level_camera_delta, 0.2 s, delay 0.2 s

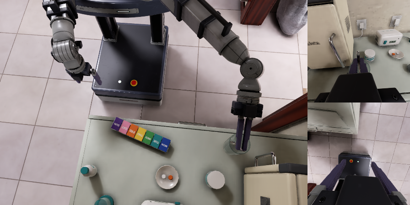R -312 846 380, 0 100 0, -99 0 11, 80. L 239 714 90, -10 44 -89, -99 0 12, 7. Camera 831, -4 95 32, 100 5 0

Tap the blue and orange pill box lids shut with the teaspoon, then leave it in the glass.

R500500500 L500500500500500500515
